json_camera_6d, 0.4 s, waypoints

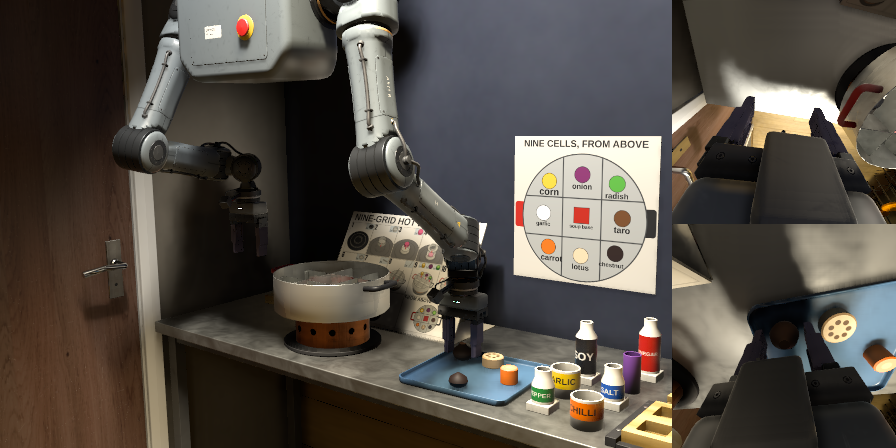R 272 267 1612, 3 99 15, 78 7 -62, 54. L -219 64 1911, 3 99 15, 74 8 -66, 80. Base. Camera 540, -3 -99 -15
{"right": {"position": [0.272, 0.267, 1.612], "rotation": [0.625, -0.129, 0.770, 0.780, 0.072, -0.621], "gripper": 0.054}, "left": {"position": [-0.219, 0.064, 1.911], "rotation": [0.669, -0.128, 0.732, 0.743, 0.078, -0.665], "gripper": 0.080}, "base": [0.000, 0.000, 0.000]}

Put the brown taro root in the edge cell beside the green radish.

{"right": {"position": [0.272, 0.267, 1.612], "rotation": [0.625, -0.130, 0.770, 0.780, 0.072, -0.621], "gripper": 0.034}, "left": {"position": [-0.219, 0.064, 1.911], "rotation": [0.669, -0.128, 0.732, 0.743, 0.078, -0.665], "gripper": 0.080}, "base": [0.000, 0.000, 0.000]}
